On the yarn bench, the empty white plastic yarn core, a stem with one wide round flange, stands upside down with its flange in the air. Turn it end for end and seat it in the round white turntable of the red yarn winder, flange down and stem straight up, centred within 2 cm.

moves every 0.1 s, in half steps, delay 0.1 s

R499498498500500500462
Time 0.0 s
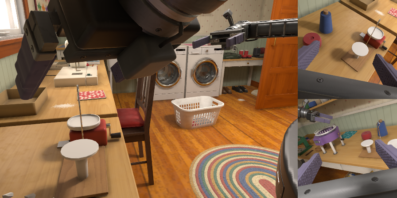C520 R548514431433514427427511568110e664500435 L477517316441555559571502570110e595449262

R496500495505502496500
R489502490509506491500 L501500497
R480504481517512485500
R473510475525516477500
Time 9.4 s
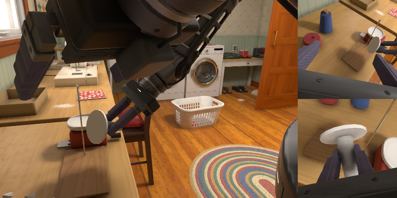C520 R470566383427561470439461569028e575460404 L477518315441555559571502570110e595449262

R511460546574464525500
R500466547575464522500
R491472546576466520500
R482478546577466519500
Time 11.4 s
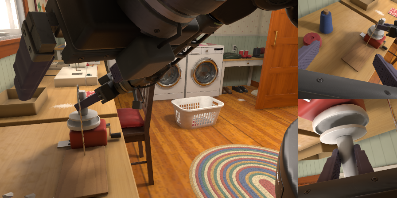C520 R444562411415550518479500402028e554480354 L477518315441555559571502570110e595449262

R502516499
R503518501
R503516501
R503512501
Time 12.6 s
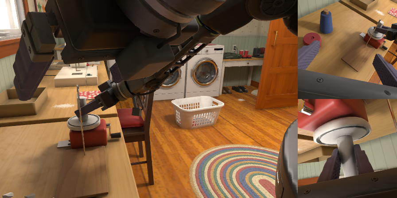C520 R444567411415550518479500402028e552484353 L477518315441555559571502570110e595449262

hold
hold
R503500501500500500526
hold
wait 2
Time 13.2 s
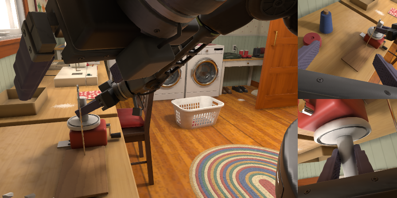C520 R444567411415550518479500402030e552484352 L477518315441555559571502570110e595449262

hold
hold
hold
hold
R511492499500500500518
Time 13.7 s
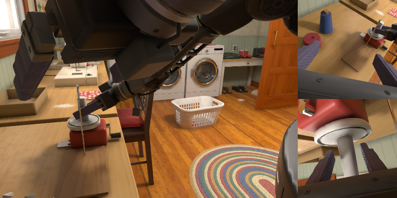C520 R444568411415550518479500402054e552484353 L477518315441555559571502570110e595449262

R527484496
R545470492e526462485
R561456489e538448482
R567446486e548440480
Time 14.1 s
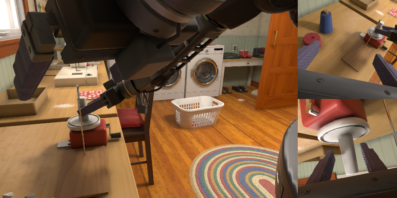C520 R449564410415550518479500402057e556479350 L477518315441555559571502570110e595449262

R565440487e554438483
R558434488e560436492
R553426491e567434502
R541432494e563442508
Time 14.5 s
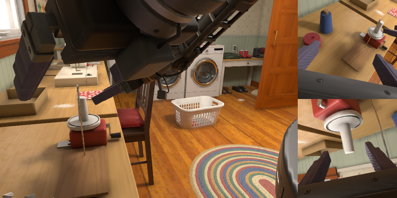C520 R463551407415550518479500402072e568466346 L477518315441555559571502570110e595449262

R527446496e550456512
R514464498e532472511
R507484501
hold
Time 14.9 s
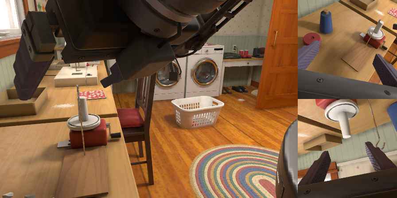C520 R469539405415550518479500402072e579456348 L477518315441555559571502570110e595449262

hold
hold
hold
hold
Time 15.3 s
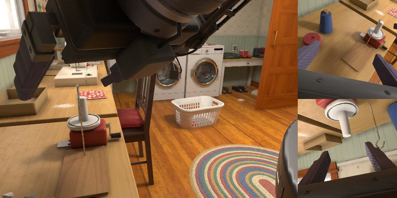C520 R469539406415550518479500402072e579455349 L477518315441555559571502570110e595449262

hold
hold
hold
hold
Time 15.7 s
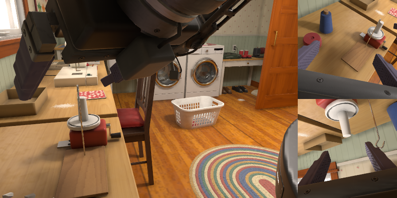C520 R469539406415550518479500402072e579455349 L477518315441555559571502570110e595449262

done
